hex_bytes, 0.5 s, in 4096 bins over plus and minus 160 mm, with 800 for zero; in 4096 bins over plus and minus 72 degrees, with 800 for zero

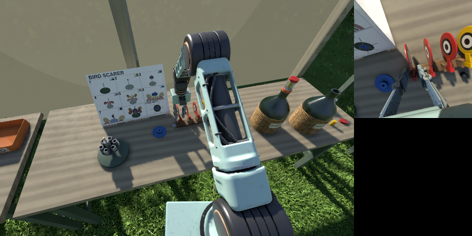R 16 705 604, -1 100 0, 97 1 25, 30. Base. Camera 771, 0 77 63, 100 0 0

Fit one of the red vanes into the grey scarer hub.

7FB802807800800800FE2800800800
